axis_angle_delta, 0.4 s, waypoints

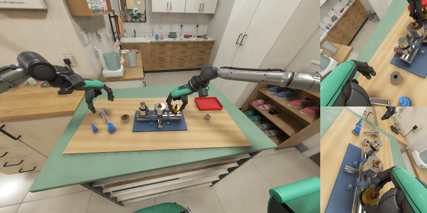R 501 -181 969, 1 -1 -100, 47 88 -1, 29, tips 15 25 124, 24 70 125, 6 69 125, -10 42 56, -22 41 51. L 517 152 1033, -1 0 -100, -81 58 0, 74, tips 15 -2 124, 24 -91 125, 6 -91 125, -10 -40 66, -21 -40 59. Base. Head -11 36. Camera 128 -17 1334, 73 -16 -67, -19 -98 2

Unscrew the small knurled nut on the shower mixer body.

right position: -0.1 0.1 0.1; rotation: 0.00 0.01 1.00 49.7; gripper: 1.4; thumb: 0.0 1.5 -0.4; index: -0.1 -0.9 -0.2; middle: 0.0 -0.7 -0.2; ring: 0.0 0.0 0.0; little: 0.1 0.0 0.0
left position: 0.0 0.0 0.0; gripper: 7.4; thumb: 0.0 0.0 0.0; index: 0.0 0.0 0.0; middle: 0.0 0.0 0.0; ring: 0.0 0.0 0.0; little: 0.0 0.0 0.0
base: 0.0 0.0 0.0
